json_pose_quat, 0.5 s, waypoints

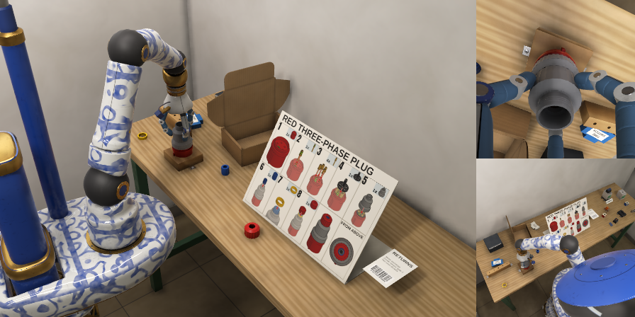R 372 305 972, 0 0 -100, 0 100 0, 49, tips 0 -33 146, 27 16 146, -29 17 146. Base. Camera -124 -1140 1980, 35 72 -59, 89 -45 -2
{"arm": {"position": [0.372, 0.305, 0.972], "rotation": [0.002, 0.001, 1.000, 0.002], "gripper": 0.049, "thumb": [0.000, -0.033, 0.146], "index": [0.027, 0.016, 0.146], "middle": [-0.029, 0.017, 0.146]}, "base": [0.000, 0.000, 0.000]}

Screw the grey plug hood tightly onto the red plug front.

{"arm": {"position": [0.372, 0.306, 0.970], "rotation": [-0.001, 0.544, 0.839, 0.001], "gripper": 0.035, "thumb": [0.000, -0.017, 0.141], "index": [0.009, 0.006, 0.138], "middle": [-0.010, 0.004, 0.137]}}
